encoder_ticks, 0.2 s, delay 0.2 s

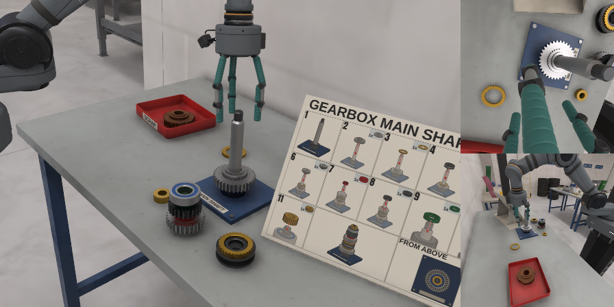R joints 17 6 41 75 -33 78 -8, 588 -258 166, -10 -16 -98, -52 -84 18, 84. Torso joints 816. Camera -102 -951 614, 61 62 -49, 73 -68 5
2236,2116,2512,2906,1668,2934,1957,84,816

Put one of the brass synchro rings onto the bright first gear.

2210,2108,2635,2878,1778,2799,2018,84,816
